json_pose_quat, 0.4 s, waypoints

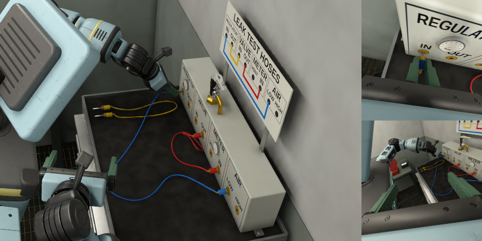R 268 -153 344, 28 91 -29, 95 -31 -5, 110. L 637 370 54, 68 0 -73, 0 -100 0, 13. Camera 203 -826 1072, 27 69 -67, 95 -29 9
{"right": {"position": [0.268, -0.153, 0.344], "rotation": [0.365, -0.658, -0.461, -0.471], "gripper": 0.110}, "left": {"position": [0.637, 0.370, 0.054], "rotation": [0.001, -0.930, 0.001, -0.366], "gripper": 0.013}}

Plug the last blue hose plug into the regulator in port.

{"right": {"position": [0.269, -0.153, 0.344], "rotation": [0.365, -0.658, -0.461, -0.470]}, "left": {"position": [0.657, 0.369, 0.057], "rotation": [-0.002, -0.928, 0.005, -0.373], "gripper": 0.000}}
